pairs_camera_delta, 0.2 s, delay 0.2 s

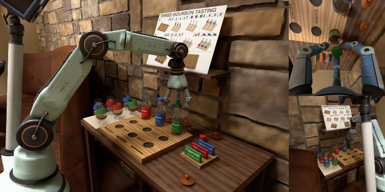R 158 41 937, 7 94 34, 94 -18 29, 49, tips 0 -32 146, 28 16 146, -29 16 147. Base. Camera 486, -1 -96 -29

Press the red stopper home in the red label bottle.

position x=+2 y=-19 z=-14 rotation rx=+1.5 ry=+0.3 rz=+0.6 grip=-1 thumb thumb_x=+0 thumb_y=+0 thumb_z=+0 index index_x=+0 index_y=+0 index_z=+0 middle middle_x=+0 middle_y=+0 middle_z=+0
